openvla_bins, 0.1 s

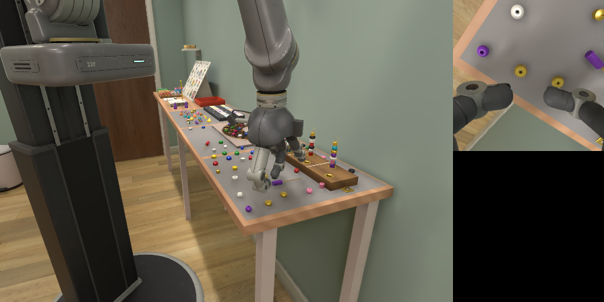R 100 69 585, 6 91 41, 54 -38 75, 29, tips 0 -27 158, 30 122 159, 0 25 160, -30 125 157. Base. Camera 1138, -3 -93 -36

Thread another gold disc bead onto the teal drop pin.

128 135 130 128 126 127 49 128 128 128 128 128 128 128 128 128 128 128 128 128 128 128
